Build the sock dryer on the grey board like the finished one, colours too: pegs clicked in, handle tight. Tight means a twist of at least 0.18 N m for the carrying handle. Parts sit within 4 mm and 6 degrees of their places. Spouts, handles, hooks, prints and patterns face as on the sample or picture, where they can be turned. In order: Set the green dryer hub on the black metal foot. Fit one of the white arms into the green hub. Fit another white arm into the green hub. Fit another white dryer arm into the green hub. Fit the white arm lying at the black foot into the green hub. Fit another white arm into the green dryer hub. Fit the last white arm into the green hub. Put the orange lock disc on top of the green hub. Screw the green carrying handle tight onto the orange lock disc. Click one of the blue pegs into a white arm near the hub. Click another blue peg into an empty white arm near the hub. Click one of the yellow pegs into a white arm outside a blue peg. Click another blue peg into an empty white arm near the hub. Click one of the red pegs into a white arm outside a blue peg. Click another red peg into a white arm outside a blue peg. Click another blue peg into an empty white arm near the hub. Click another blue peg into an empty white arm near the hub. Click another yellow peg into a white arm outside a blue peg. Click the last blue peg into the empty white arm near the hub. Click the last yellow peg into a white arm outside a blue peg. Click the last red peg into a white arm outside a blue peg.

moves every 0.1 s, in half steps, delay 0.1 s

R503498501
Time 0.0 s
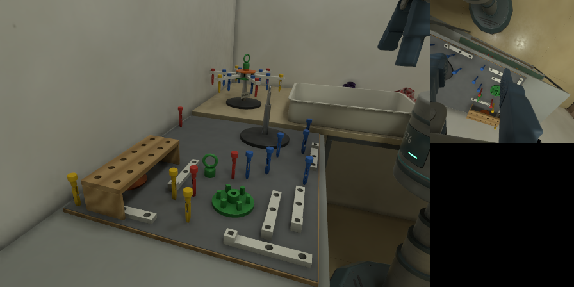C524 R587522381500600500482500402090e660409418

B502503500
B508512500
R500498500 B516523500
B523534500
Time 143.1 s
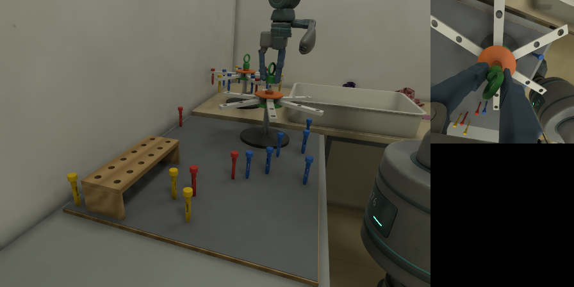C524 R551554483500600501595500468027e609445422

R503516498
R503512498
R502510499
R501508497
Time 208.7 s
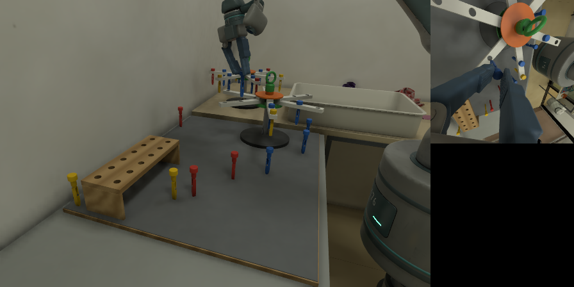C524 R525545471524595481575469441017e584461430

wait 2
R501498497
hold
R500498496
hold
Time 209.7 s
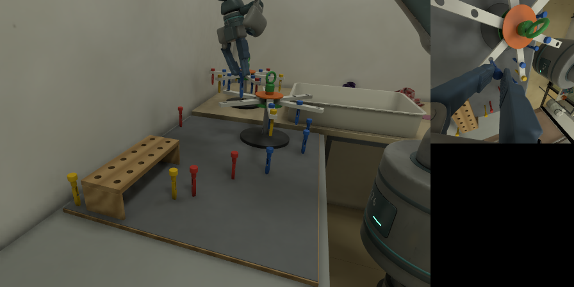C524 R524546471524595481575469441017e585461430

R505508497
R503514498503500501500
R502524499
R501530497
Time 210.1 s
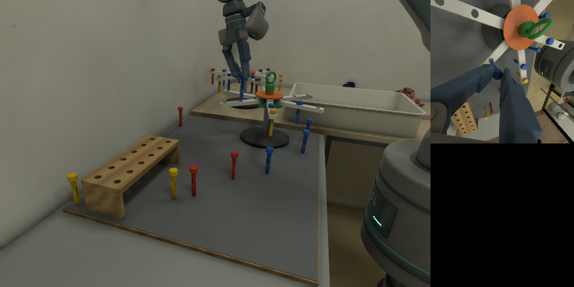C524 R525548471523596484576472441017e585460429

R502538496
R502542496
R501540497
R501536497
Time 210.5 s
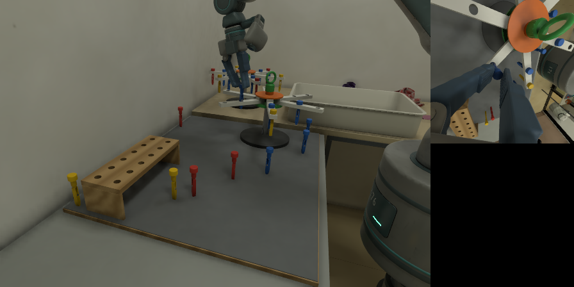C524 R525557471523596484576472441017e583463430

R501534497
R503532498
R503524498
R502518496
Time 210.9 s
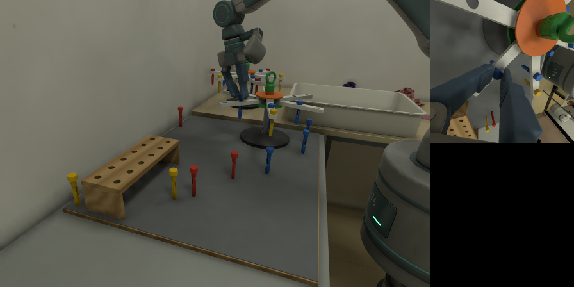C524 R525565471523596484576472441017e581465432

R501514497
R501520497
hold
R502516496
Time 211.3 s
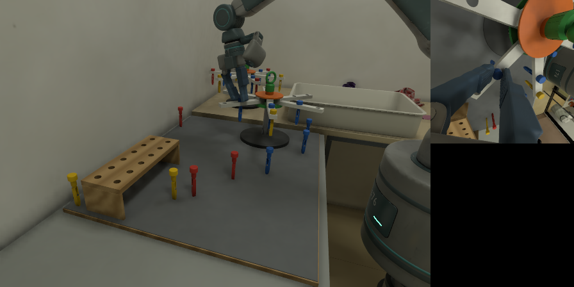C524 R525566471522596484576473441017e581465432

R504504495499498498500
R504492495
R504488495500496500500
hold
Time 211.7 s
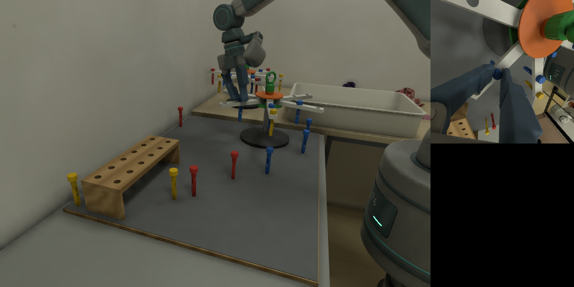C524 R525566471523596484576472442017e581465431

R504490495500500500500
hold
R503496498500500500500
hold
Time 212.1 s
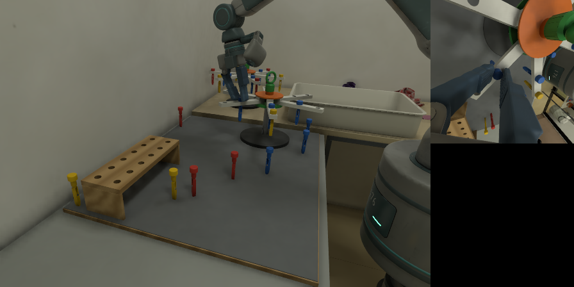C524 R525566471523596484577472442017e582464431

hold
hold
R502498499
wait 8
R501498497500500500511
hold
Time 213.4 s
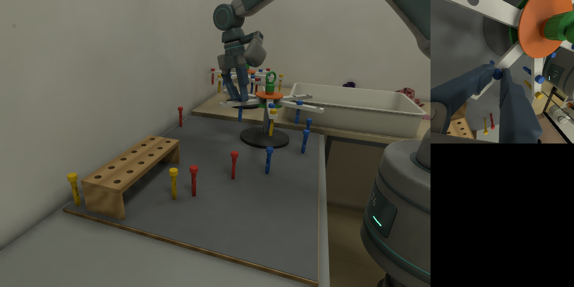C524 R525566471523596484577472442017e581465431

hold
R501502497
R503488494
R504464491
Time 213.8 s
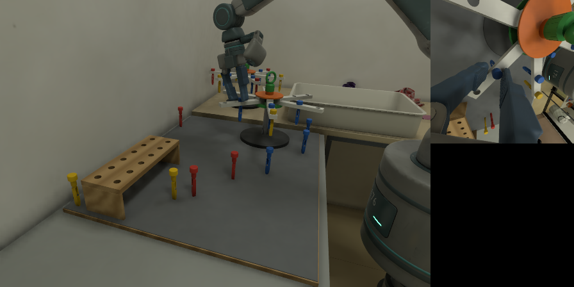C524 R525566471523596484577472442028e582464431

R502456471
R498472437
R491498406501498502500
R487514387501496502500
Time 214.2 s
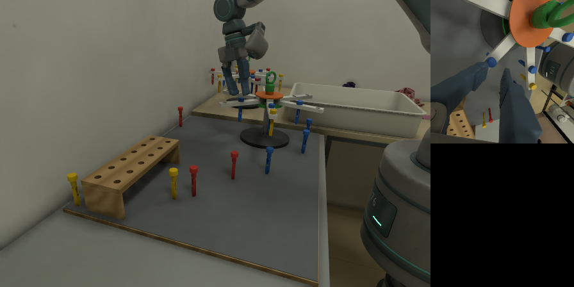C524 R524560462523596484577472442028e584459424

R487524378
R486528376499498503500
R487530378499498503500
R488530380499498503500
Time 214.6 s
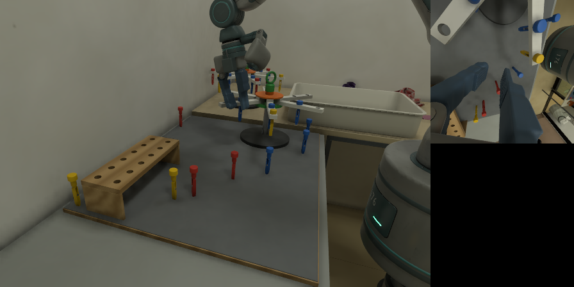C524 R521566436522597486579474444028e583455412

R488528389499498503500
R491528406498498501500
R494528430498498501500
R495528456
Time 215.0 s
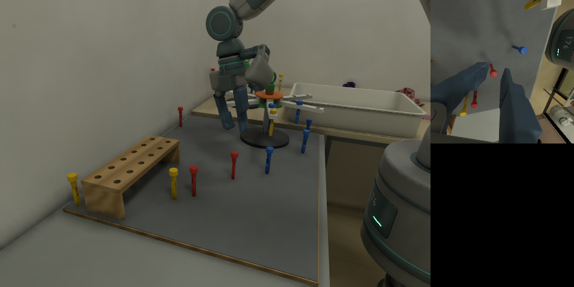C524 R519573414521597486580475446028e580455403

R499522478
R500510493
hold
hold
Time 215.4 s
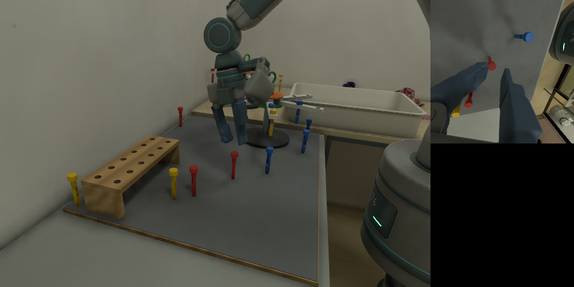C524 R518577409521597486580475446028e579456403

hold
hold
R501498502
hold
R503496501
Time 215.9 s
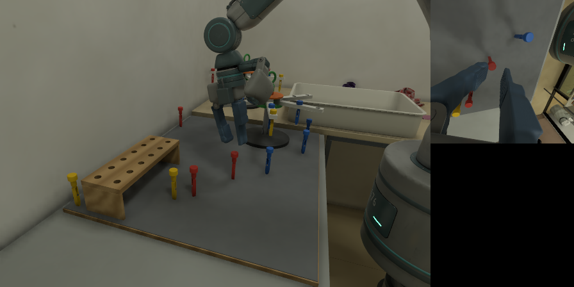C524 R518577409521597486580475446028e579456403

hold
R503498501
hold
R500508500
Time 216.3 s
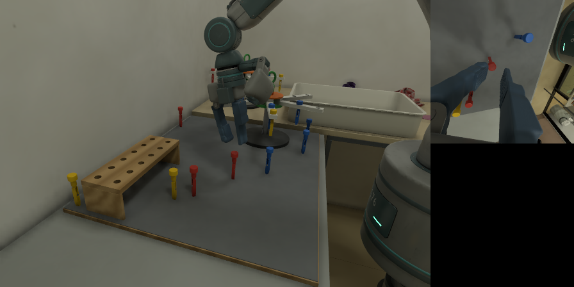C524 R518577410521597486580475446028e579456403

R497518499
R497530499
R500538500
R500534500
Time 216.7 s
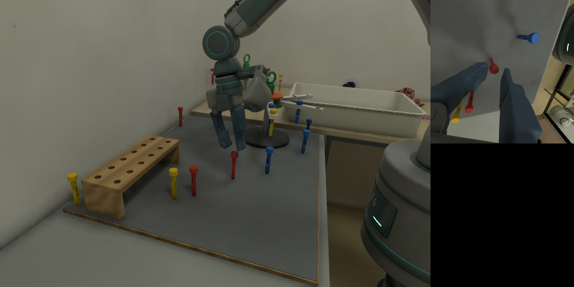C524 R517583410521597486580475446028e575459404

R500522500
R500508500
hold
hold
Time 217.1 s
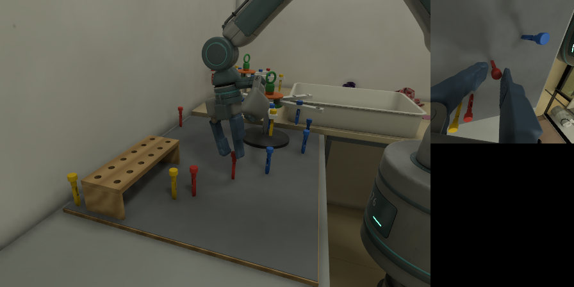C524 R517586410521597486580475446028e573461404

R502498499500500500480
hold
hold
hold
hold
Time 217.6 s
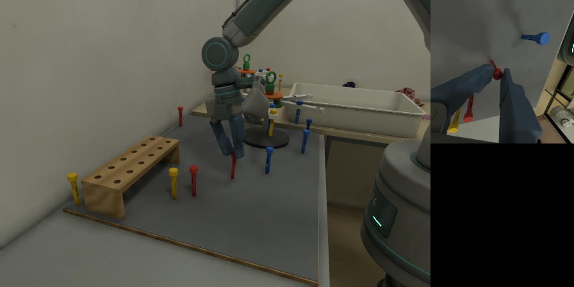C524 R517586410521597486580475446017e573461404

hold
R501478506500502500500
R501458513500506500500
R498446532500514500500
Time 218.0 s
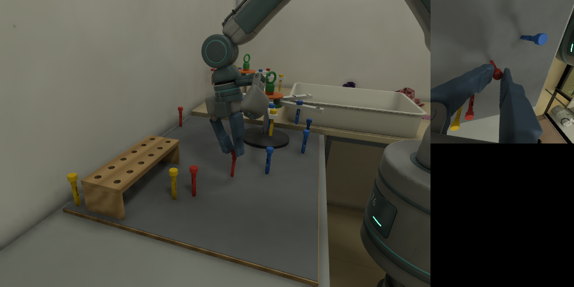C524 R517582411521597485579475444017e575459404

R494444550500524500500
R492440570499534498500
R491434579496540498500
R489432585496542498500
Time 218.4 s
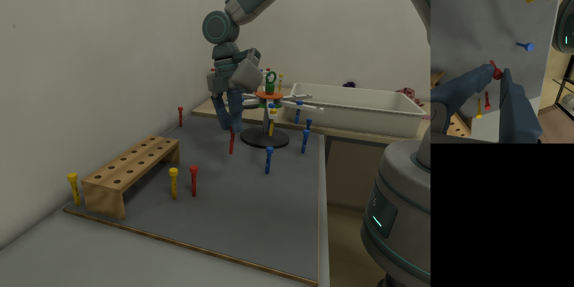C524 R515569425517596479563473428017e580457411

R488434586499542498500
R488436583499542498500
R488436583499542498500
R488436583499542498500
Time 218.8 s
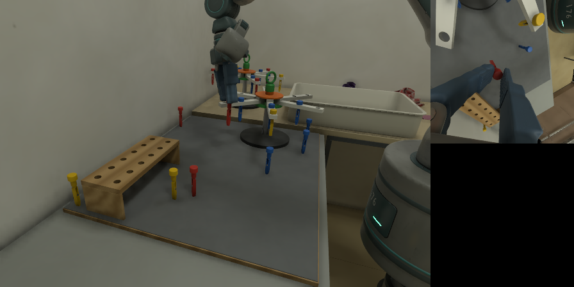C524 R512555444511596473537471412017e583458420

R489438580497540499500
R490448571498534501500
R492462558500530500500
R495482540500522500500
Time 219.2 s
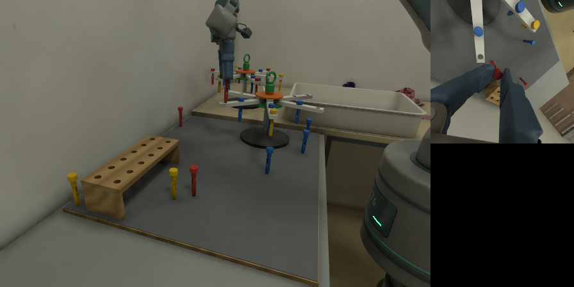C524 R509544460503595470511469406017e584461428

R497500523500512500500
R499506510
hold
hold
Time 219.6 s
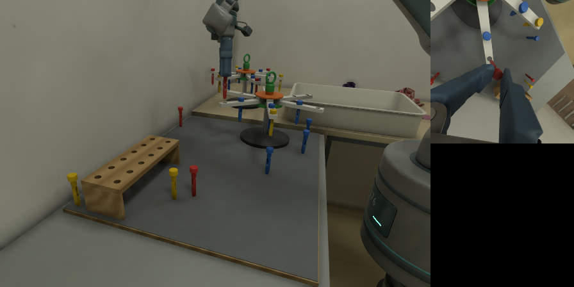C524 R509545464502595469506469405017e583462430

hold
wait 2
R501496495
hold
hold
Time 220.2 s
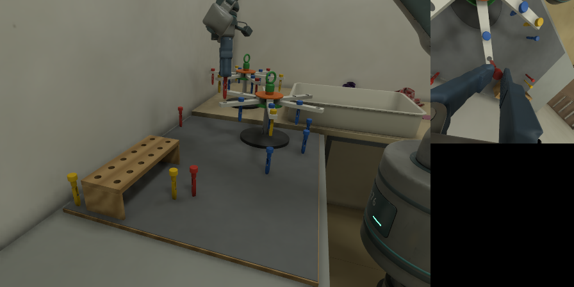C524 R509545463502595469506469405017e584462430

R502498496500502500500
hold
R502498499
R502500503500502500500
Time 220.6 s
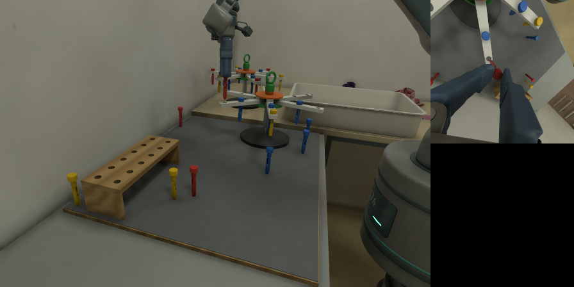C524 R509545463502595469506469405017e584462430

R503502505500504500500
R504504502
R503504498
R502506496
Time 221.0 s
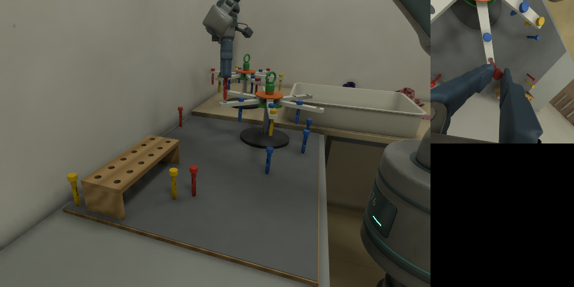C524 R509546464501595469504469405017e584462430

R501510497
R502520499
R502530499
R502538496
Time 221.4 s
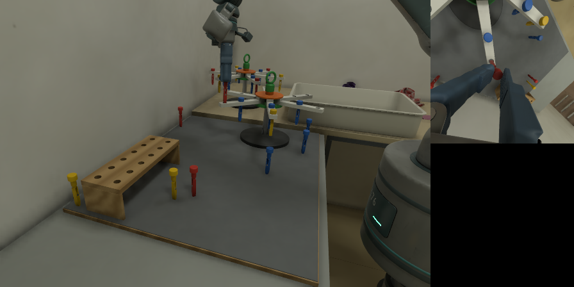C524 R509551464501595469504469405017e583463431

R502540496
R502538496
R502536499
R502534499
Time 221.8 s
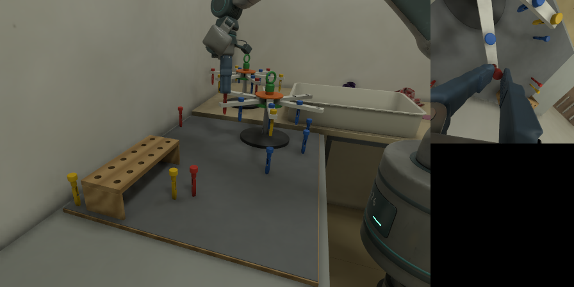C524 R509560464501595469504469405017e581466432

R501532497
R502526496
R502518496
R502514499
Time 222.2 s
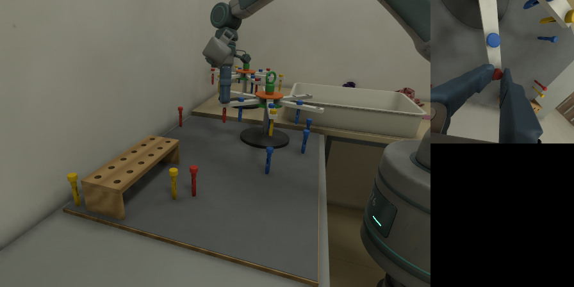C524 R509566464501595469504469405017e580467433

R502518499
R503518498
R503514498
R505498497
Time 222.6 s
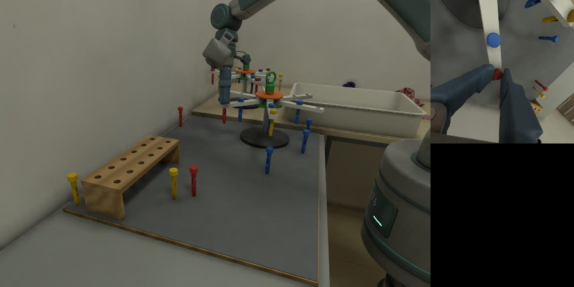C524 R509567464501595469504469405017e579468433

R504484495499498498500
R504484495
hold
hold
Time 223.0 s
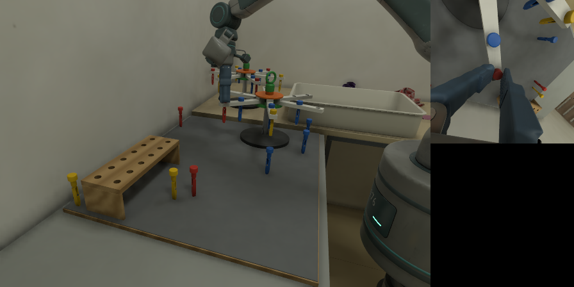C524 R509565464502595469505469405017e580467433

R502496496
hold
hold
hold
R501498497
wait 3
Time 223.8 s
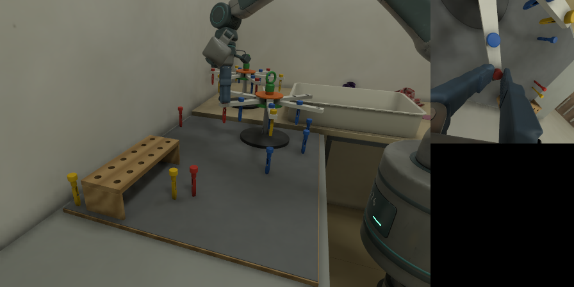C524 R509566464502595469505469405017e580467433

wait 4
R501496497500500500511
hold
hold
R503498498
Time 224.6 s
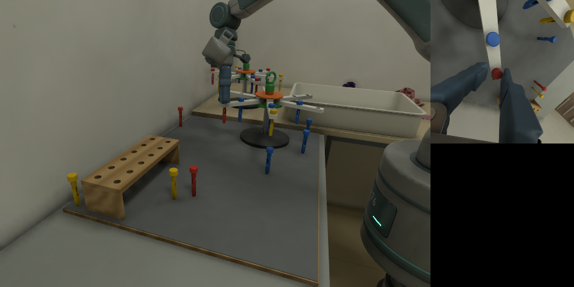C524 R509566464502595469505469405028e579467433

R503496498
R502476496
R501454490501498502500
R497460463503494501500
R489480433503490501500
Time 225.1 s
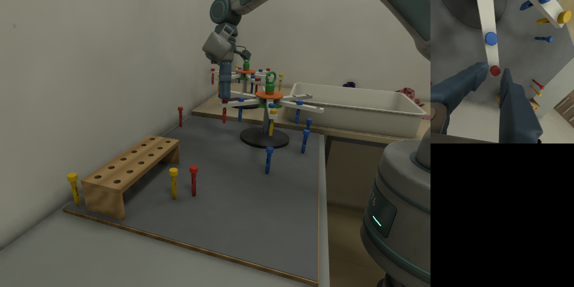C524 R509560462502595469506469405028e581464430

R479502408503486501500
R476512396503484501500
R478518390502484499500
R477518393501484502500
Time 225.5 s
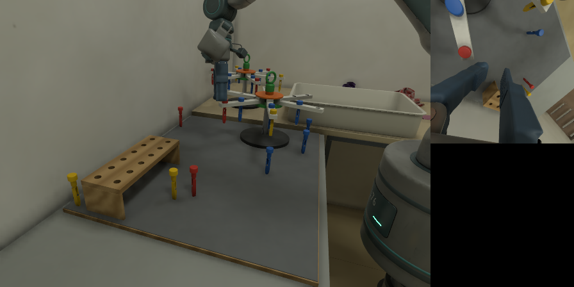C524 R504561442505596472516471405028e579461419

R477520393501484502500
R477520393501484502500
R476520391501484502500
R476520391501484502500
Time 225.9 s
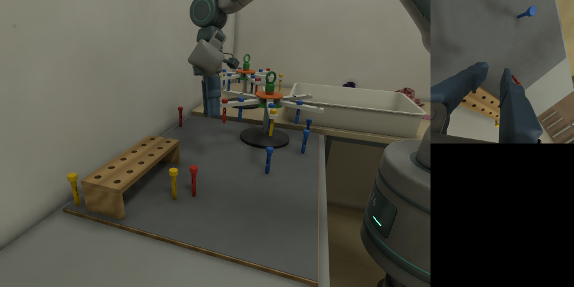C524 R499566419508596474528473408028e574461409

R477520393501484502500
R478520399501486502500
R481520412501488502500
R484520428501490502500
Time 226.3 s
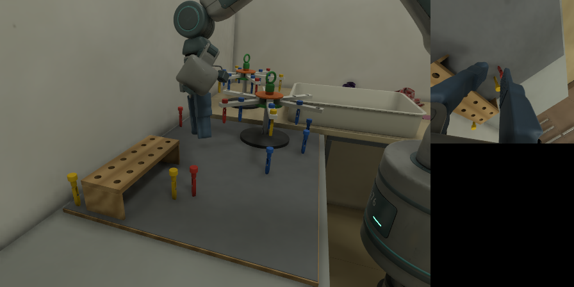C524 R493571396510597477538475411028e569464398

R491522452500492500500
R497522474
R499514491498498501500
hold
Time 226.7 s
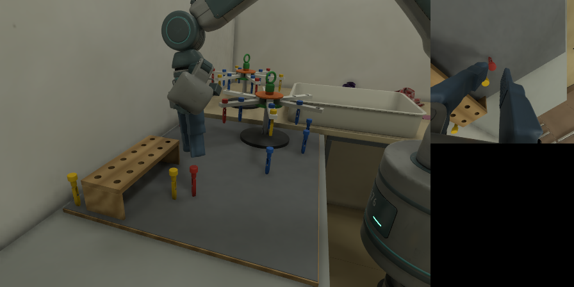C524 R491576387512597478542475413028e566466395

hold
hold
R503498501
hold
R504498502
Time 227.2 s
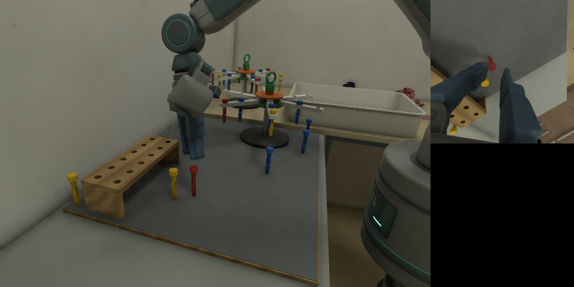C524 R491577387511597477543475413028e567466395

R502498503
R502498503
hold
hold
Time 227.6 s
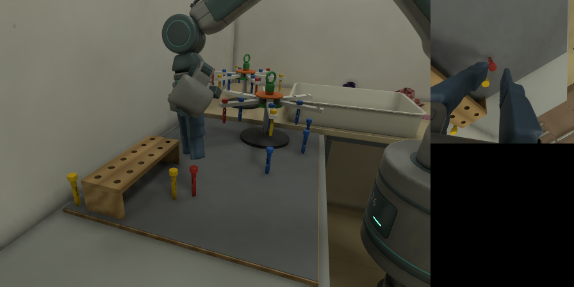C524 R491577388511597477543475413028e566466396

hold
R500506500
R497518499
R497532499
R500540500
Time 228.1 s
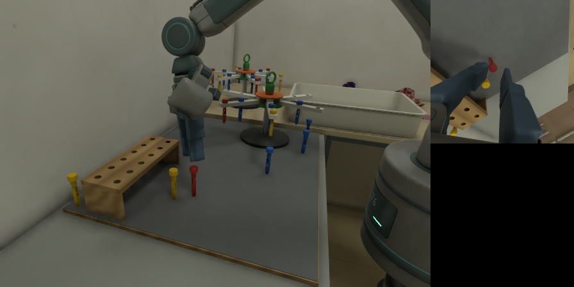C524 R491580388511597477543475413028e564468396

R501532502
R502520503
hold
R503500501
